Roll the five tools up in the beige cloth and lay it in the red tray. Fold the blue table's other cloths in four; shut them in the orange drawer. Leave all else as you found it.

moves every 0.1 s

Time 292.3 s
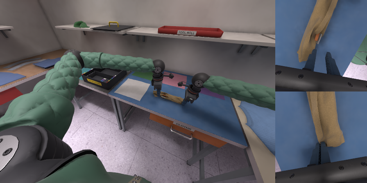C541 R582627362488599506541500591003e677559269 L541616378517598495472500404026e406552385

L504505504500505500500
L502503502500503500500
L501500500
hold
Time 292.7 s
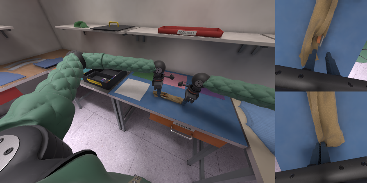C541 R582627362488599506541500591003e677559269 L542618379517598494467500406026e407554386

hold
hold
L502498500501500502500
L505498500501501503496
L508497501502502504500
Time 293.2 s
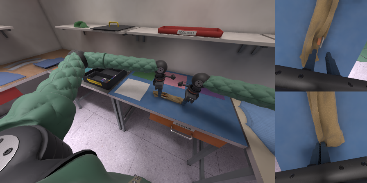C541 R582627362488599506541500591003e677560269 L543618379514599495466500406024e409553387

L508496502502502505493
L509496501502503505500
L509497501502503505500
L508500500502502504500
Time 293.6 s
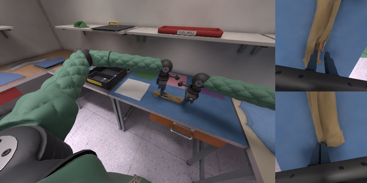C541 R582627362488599506541500591003e677559269 L547617380507600497463500407019e417551388

L507503499
L506505498500500501500e513503503
Re499504502 L504506498e511502502
L503504498e508504502
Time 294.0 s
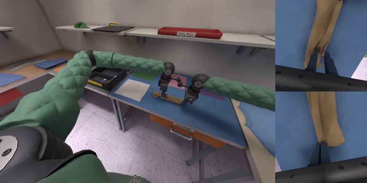C541 R582628362488599506541500591003e677559269 L550621380505600498463500407019e422550389

L502504498e506507500
L501499499501500500497
hold
L500497499
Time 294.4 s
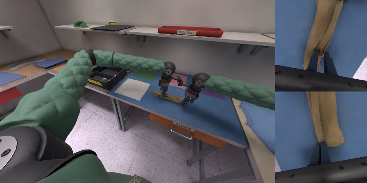C541 R582626362488599506541500591003e677560269 L550620380505600498463500407016e422550389

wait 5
L499499499
hold
hold
hold
L499499500500500500484
hold
hold
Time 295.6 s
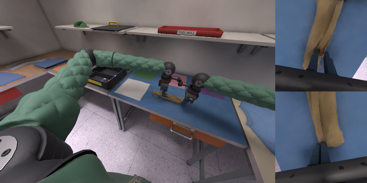C541 R582627362488599506541500591003e677560269 L550621380505600498463500407009e422550389

hold
hold
hold
hold
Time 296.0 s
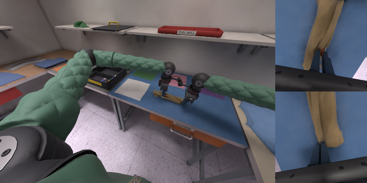C541 R582627362488599506541500591003e677560269 L550621380505600498463500407008e422550389

hold
L498498499
L495498500
L493497502
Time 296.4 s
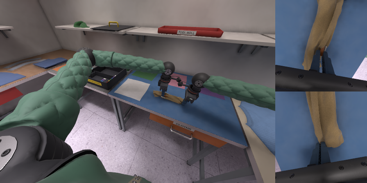C541 R582627362488599506541500591003e677560269 L549620380505600498463500407008e421550389

L491497503
L490497503
L491498502
L491498502
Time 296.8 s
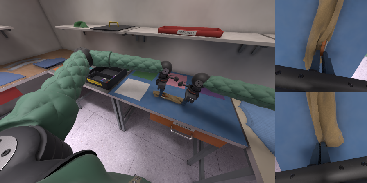C541 R582626362488599506541500591003e677560269 L545620381505600498463500407008e418550389

L491497503
L490497503
L491497503
L492498503
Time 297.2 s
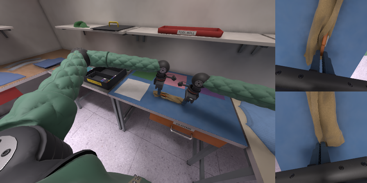C541 R582626362488599506541500591003e677560269 L542619383505600498463500407008e414550388

L493498502
L494498501500500500500
L495498501
hold
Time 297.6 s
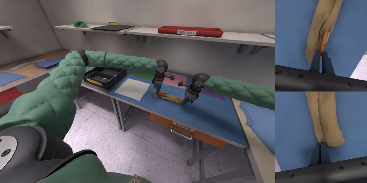C541 R582626362488599506541500591003e677560269 L539619384505600498463500407008e411551387

hold
hold
hold
L497498500
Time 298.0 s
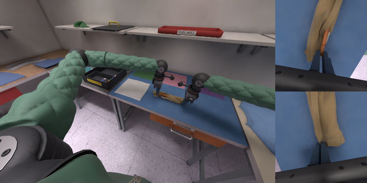C541 R582627362488599506541500591003e677560269 L539619384505600498462500407008e411551387

L494498501
L491498502
L488498503
L487497504e491499498
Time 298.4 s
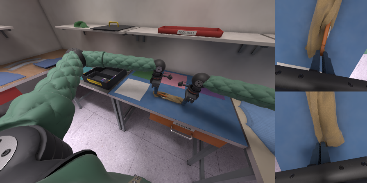C541 R582627362488599506541500591003e677560269 L535619385505600498463500407008e408551386

L487497504
L488497504
L487499503
L488497504
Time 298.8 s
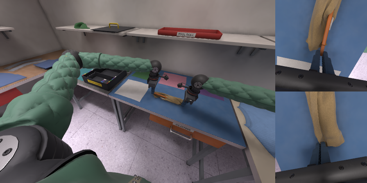C541 R582629362488599506541500591003e677561269 L530621387505600498463500407008e402552384

L488497504
L488497504
L487497504
L488497503
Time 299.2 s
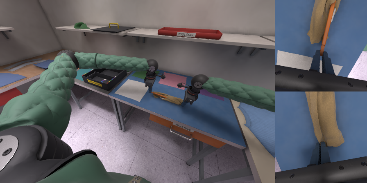C541 R582629362488599506541500591003e677561269 L525620389505600498463500407008e397552382

L488497503
L487497503
L487497502
L489497500
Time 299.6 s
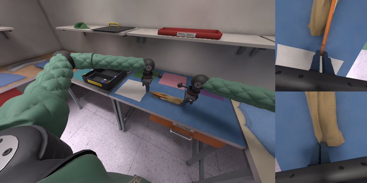C541 R582629362488599506541500591003e677561269 L520619391505600498463500407008e392552380

L491496498
L493496497
L495497498
hold
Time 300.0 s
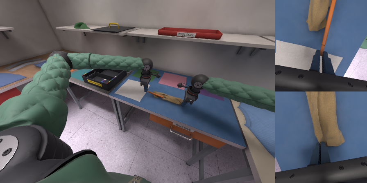C541 R582629362488599506541500591003e677561269 L517619390505600498462500407008e389552379

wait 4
L501498498
hold
hold
hold
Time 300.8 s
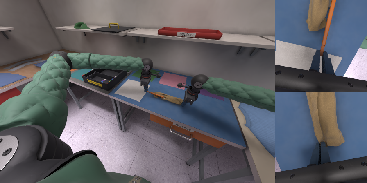C541 R582629362488599506541500591003e677561269 L517619390505600498462500407008e389552379

L497497494
L494496488
L492496481500500499500
L493498476499500498500
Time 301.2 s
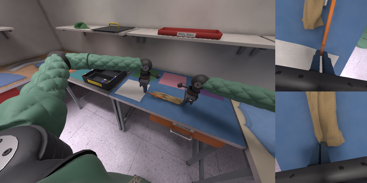C541 R582629362488599506541500591003e677561269 L515618386505600498463500407008e387552378

L497502474499500498500
L501505473498500497500
L502506472498500497500e500505500
L502506472498500496500
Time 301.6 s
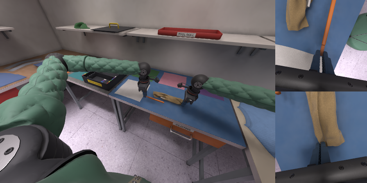C541 R582629362488599506541500591003e677561269 L515620375509599496463500407008e384554376

L503507473498500496500
L503510476498500497500
L502514482
L501516488
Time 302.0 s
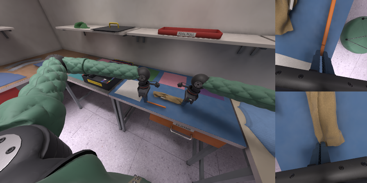C541 R582628362488599506541500591003e678561270 L516624366514599494463499407008e383557376

L501514492
L501509495500500500510
L500504497500500500508
hold
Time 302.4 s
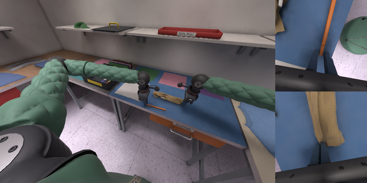C541 R582628362488599506541500591003e678561269 L516629363514599493463499407017e384559376

hold
L501498499501500500508
hold
L500499499
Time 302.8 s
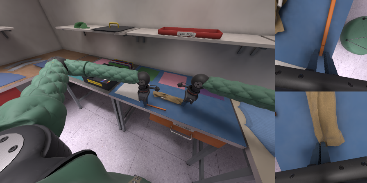C541 R582628362488599506541500591003e677561270 L516629363514599494463500407024e384559376

hold
L500498499
L501491500
L501484500
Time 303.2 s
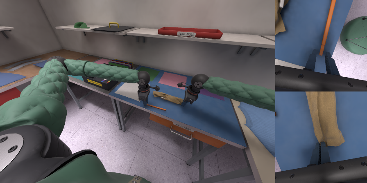C541 R582628362488599506541500591003e677561269 L516627364514599494463500407024e384559376

L505480502
L510480504e513491506
L518485509500500501500e522492511
L525491512500499501500e530494514
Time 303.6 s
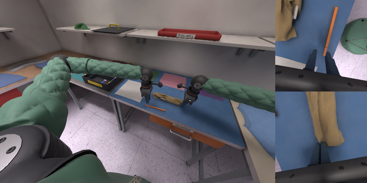C541 R582630362488599506541500591003e678561270 L521622367513599494463500407024e388556378

L528498513501499502500e533503515
L529495515501499501500e534499514
Re498505503 L527496514501499501500e532500512
L526496514501499501500e532500511
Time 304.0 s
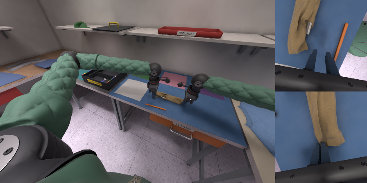C541 R582628362488599506541500591003e677561269 L533619373511599495464499407024e400554383

L526496513501499501500e530502510
L523497511
L517497508501499500500
L511498505
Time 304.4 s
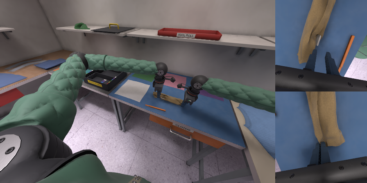C541 R582630362488599506541500591003e677562269 L542621378510599496466500406024e410556387

L506498503
hold
hold
hold
hold
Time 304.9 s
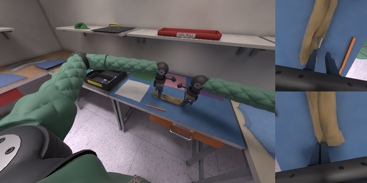C541 R582630362488599506541500591003e677562269 L543620378510599496466500406024e411556387

L500499499503500500500
L501500498506500498497
L502501498509500497500
L503502499512501496500e502499501
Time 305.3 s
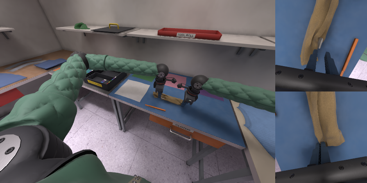C541 R582630362488599506541500591003e677562269 L543621378513599506466510407021e411555387

L504502498513501495500
L504501498513501495497
L503500498513500496500
L503502498513500496500
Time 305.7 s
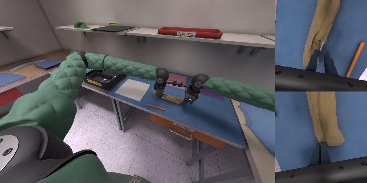C541 R582628362488599506541500591003e677561269 L545620378519595524466530411018e411553387

L503503498513500495500
L503503498513501495500
L503503500509501497500
L503505501506500498497
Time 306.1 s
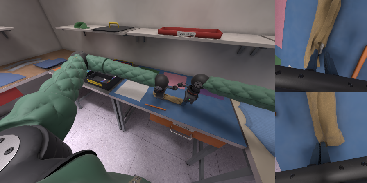C541 R582628362488599506541500591003e677561269 L546622378525589538467545417018e412555387

L503507503
L502508503501500500500
L501506503
L501504501
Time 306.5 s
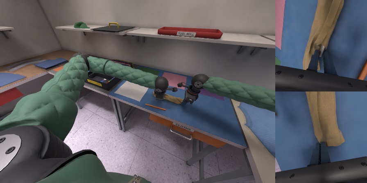C541 R582628362488599506541500591003e677561269 L547626379525588540468547418015e413557387

Le503499501
hold
hold
hold
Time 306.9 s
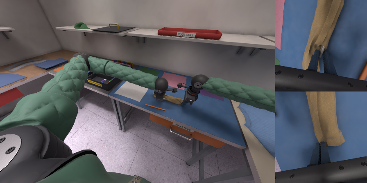C541 R582629362488599506541500591003e677562269 L548627379525588540468547418015e413557388

hold
L500498500500500500485
hold
L499499499
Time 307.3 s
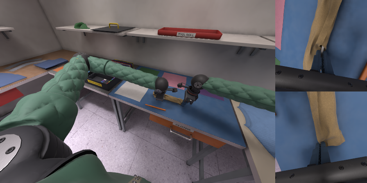C541 R582629362488599506541500591003e677562269 L548627379525588540468547418005e413557388

L499499499
hold
hold
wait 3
L498499499
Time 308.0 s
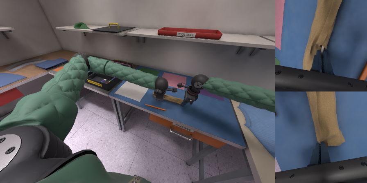C541 R582629362488599506541500591003e677562269 L547627379525588540468547418005e413557388

L496498500
L494498501
L493498501
L492498501
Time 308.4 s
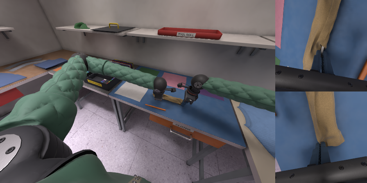C541 R582629362487599506541500591003e677562269 L545627380525588540467547418005e411557387

R500499499500500500500 L491498502
L491498502
L491498502
L491498502
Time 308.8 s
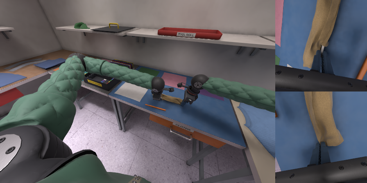C541 R581629362486599507541500591002e677562269 L543627380526588540467547418005e408557386

L490497503
L490497503
L490498503
L490498503
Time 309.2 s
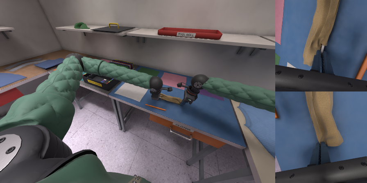C541 R581629362485599507541500591002e677562269 L541627381527588539467547418005e405557385

hold
L493498502
hold
hold
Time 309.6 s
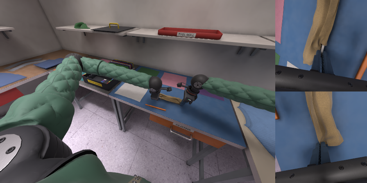C541 R580629362485599507541500591002e677562269 L540626381527588539467547418005e404557385

hold
hold
L499498501
L502499499
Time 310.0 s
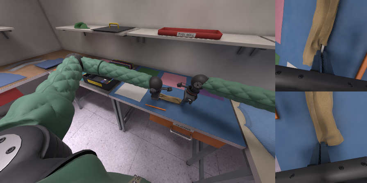C541 R581629362485599507541500591002e677562269 L541626380527588539467547418005e404557385

L505499498
R506500497 L506499498
L506498498
R503499498499500499510 L504499499501499501510
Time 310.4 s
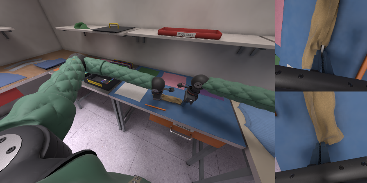C541 R582629362487599506541500591002e677562269 L543626380526588540468547418005e408558386

R501498499500500499508 L502499499501500501505
L501499499
R499499499500500500497
R499499499500500500495 L500499499500499500500
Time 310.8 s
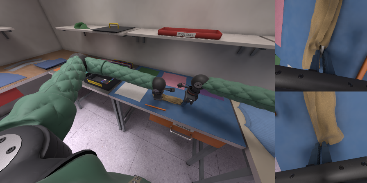C541 R582629362487599506541500591003e677562269 L544627380525588540467547418010e409558386

R500499499500500500503
hold
hold
R499498499500500500508 L500498499500500500505
